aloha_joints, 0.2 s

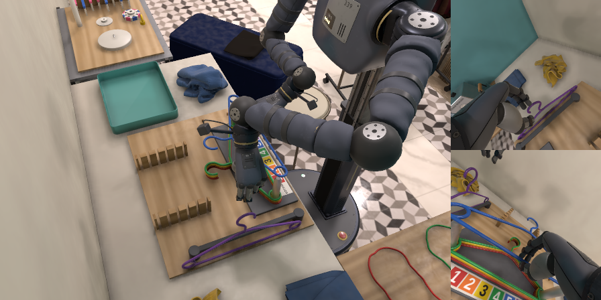R joints 12 20 -79 120 -34 -92 77, 327 2 192, 22 1 -98, 98 0 22, 3, tips 15 39 123, 24 56 125, 6 57 125, -10 43 56, -22 42 51. L joints 81 43 -101 103 58 -100 144, 517 263 293, 3 -8 -100, -18 -98 8, 19, tips 15 -30 124, 24 -64 125, 6 -64 125, -10 -40 66, -22 -39 59. Torso joints 921. Base. Camera 752 750 1111, -23 -59 -77, -93 37 0
[1.415, 0.746, -1.760, 1.798, 1.017, -1.745, 2.511, 0.20, 0.015, -0.030, 0.124, 0.024, -0.064, 0.125, 0.006, -0.064, 0.125, -0.010, -0.040, 0.066, -0.022, -0.039, 0.059, 0.208, 0.348, -1.384, 2.099, -0.585, -1.611, 1.337, 0.03, 0.015, 0.039, 0.123, 0.024, 0.056, 0.125, 0.006, 0.057, 0.125, -0.010, 0.043, 0.056, -0.022, 0.042, 0.051, 0.921, 0.000, 0.000, 0.000]

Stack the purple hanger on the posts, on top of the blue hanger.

[1.379, 0.800, -1.777, 1.790, 1.000, -1.731, 2.619, 0.20, 0.015, -0.031, 0.124, 0.024, -0.063, 0.125, 0.006, -0.063, 0.125, -0.010, -0.040, 0.066, -0.021, -0.039, 0.059, 0.209, 0.350, -1.384, 2.100, -0.587, -1.610, 1.338, 0.00, 0.016, 0.053, 0.118, 0.022, 0.047, 0.122, 0.006, 0.048, 0.121, -0.010, 0.043, 0.056, -0.022, 0.042, 0.051, 0.921, 0.000, 0.000, 0.000]
